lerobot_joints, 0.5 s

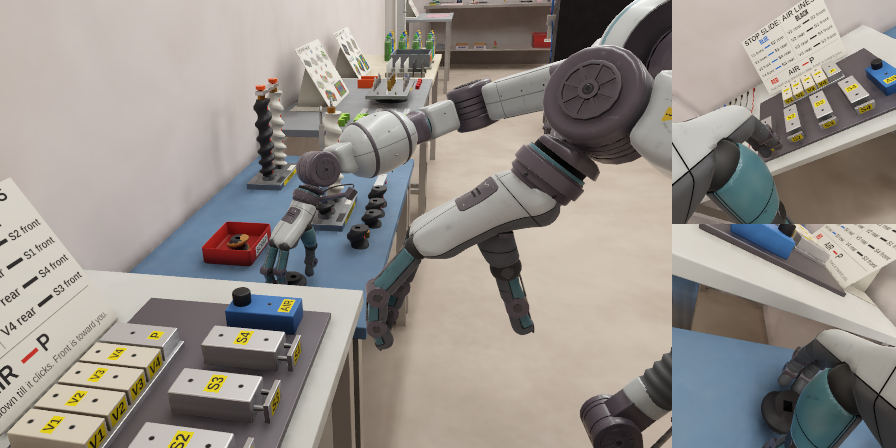R joints 83 57 -70 89 86 -45 -24, 769 -303 32, -1 0 -100, 67 74 0, 69, tips 22 13 153, 33 102 154, 9 103 154. L joints 76 87 -38 140 66 -75 54, 543 345 329, 0 0 -100, -100 0 0, 119, tips 22 14 152, 30 -130 154, 6 -130 154. Torso joints 421. Base. Camera 650 850 664, 2 -92 -40, -100 0 -4
{"right_j1.pos": 83.3, "right_j2.pos": 56.9, "right_j3.pos": -69.9, "right_j4.pos": 89.3, "right_j5.pos": 86.1, "right_j6.pos": -45.2, "right_j7.pos": -24.3, "right_grip.pos": 58, "right_thumb_x.pos": 21.7, "right_thumb_y.pos": 13.0, "right_thumb_z.pos": 153.2, "right_index_x.pos": 33.3, "right_index_y.pos": 102.3, "right_index_z.pos": 154.2, "right_middle_x.pos": 9.0, "right_middle_y.pos": 103.2, "right_middle_z.pos": 154.3, "left_j1.pos": 75.9, "left_j2.pos": 87.0, "left_j3.pos": -38.1, "left_j4.pos": 139.5, "left_j5.pos": 66.3, "left_j6.pos": -74.9, "left_j7.pos": 53.8, "left_grip.pos": 100, "left_thumb_x.pos": 21.5, "left_thumb_y.pos": 13.6, "left_thumb_z.pos": 151.9, "left_index_x.pos": 29.9, "left_index_y.pos": -129.7, "left_index_z.pos": 153.6, "left_middle_x.pos": 5.8, "left_middle_y.pos": -130.2, "left_middle_z.pos": 154.5, "t1.pos": 420.8, "forward.pos": 0.0, "left.pos": 0.0, "turn_left.pos": 0.0}

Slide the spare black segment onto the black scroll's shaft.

{"right_j1.pos": 83.3, "right_j2.pos": 57.0, "right_j3.pos": -69.9, "right_j4.pos": 89.4, "right_j5.pos": 85.9, "right_j6.pos": -45.1, "right_j7.pos": -23.9, "right_grip.pos": 44, "right_thumb_x.pos": 21.8, "right_thumb_y.pos": 21.2, "right_thumb_z.pos": 153.2, "right_index_x.pos": 33.3, "right_index_y.pos": 93.5, "right_index_z.pos": 154.2, "right_middle_x.pos": 8.9, "right_middle_y.pos": 93.5, "right_middle_z.pos": 154.3, "left_j1.pos": 75.9, "left_j2.pos": 87.0, "left_j3.pos": -38.1, "left_j4.pos": 139.5, "left_j5.pos": 66.3, "left_j6.pos": -74.9, "left_j7.pos": 53.8, "left_grip.pos": 100, "left_thumb_x.pos": 21.5, "left_thumb_y.pos": 13.6, "left_thumb_z.pos": 151.9, "left_index_x.pos": 29.9, "left_index_y.pos": -129.7, "left_index_z.pos": 153.6, "left_middle_x.pos": 5.8, "left_middle_y.pos": -130.2, "left_middle_z.pos": 154.5, "t1.pos": 420.8, "forward.pos": 0.2, "left.pos": 0.0, "turn_left.pos": 0.0}
